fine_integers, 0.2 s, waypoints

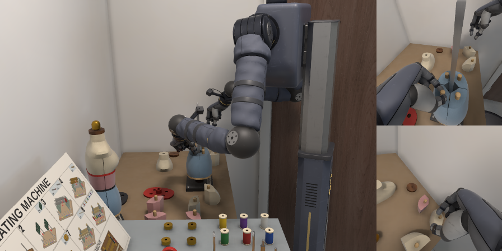R 380 -200 172, 12 17 -98, 77 -64 -2, 11, tips 15 28 124, 15 65 125, 6 44 74, -10 40 66, -22 39 59. L 337 98 163, -30 -46 -84, -83 56 -1, 1, tips 15 -36 124, 16 -58 125, 7 -45 63, -10 -43 56, -22 -42 51. Base. Camera -230 1330 680, 41 -86 -29, -91 -42 -3
38012,-20006,17237,-27370,-12880,-2779,1110,1470,2826,12434,1525,6513,12514,642,4359,7432,-994,4035,6586,-2163,3937,5923,33737,9786,16326,12163,-23091,3745,82,1525,-3570,12410,1581,-5803,12528,667,-4502,6308,-995,-4256,5576,-2194,-4198,5072,0,0,0

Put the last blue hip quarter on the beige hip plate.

38004,-20010,17241,-27371,-12881,-2780,1087,1482,2817,12436,1511,6491,12508,606,4369,7388,-995,4043,6572,-2140,3936,5862,33710,9771,16221,12169,-23103,3739,35,1606,-4295,12186,1690,-5069,12300,663,-4499,6292,-1006,-4278,5549,-2158,-4198,5070,5,1,0
